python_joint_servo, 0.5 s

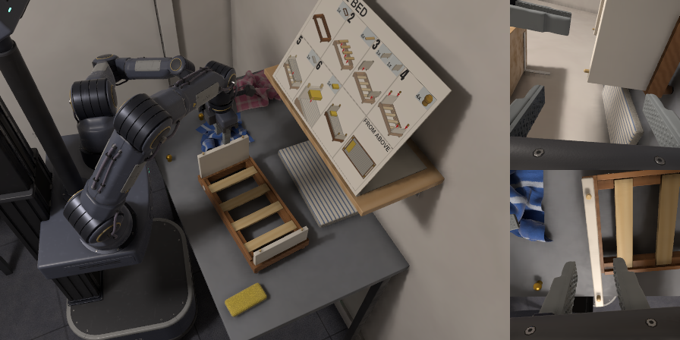R joints -32 37 9 90 -22 69 33, 415 33 966, 0 0 -100, 31 -95 0, 36. L joints 88 97 94 122 -54 43 -137, 422 154 922, 41 -90 -13, -16 7 -98, 99. Torso joints 461. Base. Camera 320 -866 2019, 12 58 -81, 98 -20 1
right.servo_j([-0.555, 0.639, 0.166, 1.573, -0.392, 1.200, 0.576])
right.gripper.move(0.036)
left.servo_j([1.539, 1.689, 1.633, 2.135, -0.942, 0.747, -2.396])
left.gripper.move(0.099)
torso.move(0.461)
base.move(0.000, 0.000, 0.000)

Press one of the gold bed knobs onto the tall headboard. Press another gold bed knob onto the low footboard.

left.servo_j([1.630, 1.382, 1.634, 2.176, -0.973, 0.656, -2.055])
left.gripper.move(0.090)
